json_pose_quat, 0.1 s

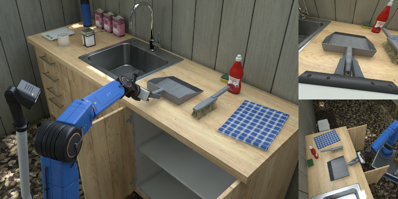R 608 659 942, 59 60 -54, 71 -70 0, 22. Camera 633 -709 1824, -4 83 -55, 100 4 -1
{"arm": {"position": [0.608, 0.659, 0.942], "rotation": [0.185, -0.810, -0.338, -0.443], "gripper": 0.022}}

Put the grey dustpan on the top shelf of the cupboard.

{"arm": {"position": [0.604, 0.655, 0.961], "rotation": [0.187, -0.807, -0.337, -0.448], "gripper": 0.011}}
